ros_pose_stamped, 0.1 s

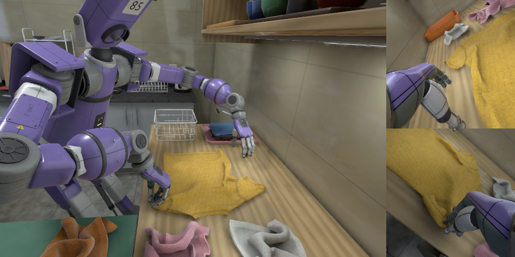R 337 -141 32, -22 -12 -97, 85 47 -25, 0, tips 15 42 126, 23 53 126, 3 51 127, -13 47 122. L 565 252 63, 0 0 -100, -60 80 0, 83, tips 15 2 125, 21 -96 125, 4 -96 125, -12 -97 121. Base. Camera 621 -664 528, -27 88 -38, 95 30 4
right_pose: {position: {x: 0.3368, y: -0.1405, z: 0.0320}, orientation: {x: -0.504, y: -0.855, z: 0.110, w: 0.063}}
right_gripper: {position: 0.0000}
right_thumb: {thumb_x: 0.0151, thumb_y: 0.0416, thumb_z: 0.1259}
right_index: {index_x: 0.0226, index_y: 0.0534, index_z: 0.1263}
right_middle: {middle_x: 0.0033, middle_y: 0.0515, middle_z: 0.1273}
right_ring: {ring_x: -0.0129, ring_y: 0.0470, ring_z: 0.1218}
left_pose: {position: {x: 0.5653, y: 0.2524, z: 0.0630}, orientation: {x: 0.316, y: -0.949, z: -0.001, w: 0.001}}
left_gripper: {position: 0.0833}
left_thumb: {thumb_x: 0.0151, thumb_y: 0.0025, thumb_z: 0.1247}
left_index: {index_x: 0.0210, index_y: -0.0960, index_z: 0.1252}
left_middle: {middle_x: 0.0040, middle_y: -0.0956, middle_z: 0.1253}
left_ring: {ring_x: -0.0124, ring_y: -0.0968, ring_z: 0.1214}
base: {forward: 0.0000, left: 0.0000, turn_left: 0.000}

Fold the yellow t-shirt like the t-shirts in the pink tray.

right_pose: {position: {x: 0.3365, y: -0.1406, z: 0.0319}, orientation: {x: -0.504, y: -0.855, z: 0.110, w: 0.063}}
right_thumb: {thumb_x: 0.0170, thumb_y: 0.0691, thumb_z: 0.1153}
right_index: {index_x: 0.0200, index_y: 0.0388, index_z: 0.1200}
right_middle: {middle_x: 0.0046, middle_y: 0.0414, middle_z: 0.1220}
right_ring: {ring_x: -0.0129, ring_y: 0.0475, ring_z: 0.1217}
left_pose: {position: {x: 0.5683, y: 0.2256, z: 0.0610}, orientation: {x: 0.323, y: -0.947, z: 0.000, w: 0.001}}
left_gripper: {position: 0.0832}
left_thumb: {thumb_x: 0.0144, thumb_y: 0.0024, thumb_z: 0.1247}
left_index: {index_x: 0.0209, index_y: -0.0959, index_z: 0.1253}
left_middle: {middle_x: 0.0040, middle_y: -0.0958, middle_z: 0.1247}
base: {forward: 0.0000, left: 0.0001, turn_left: 0.000}
